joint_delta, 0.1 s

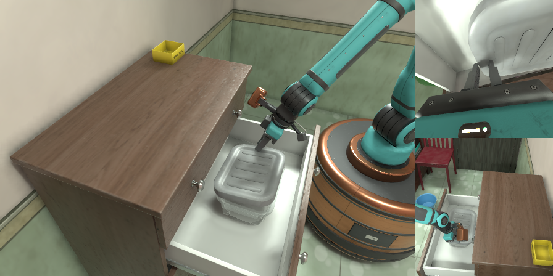R joints 5 5 134 -29 23 66, 624 -97 146, 33 -22 -92, 71 70 8, 21. Camera 1082 500 816, -30 -69 -66, -92 39 1

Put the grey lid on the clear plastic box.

R493500502496499512479
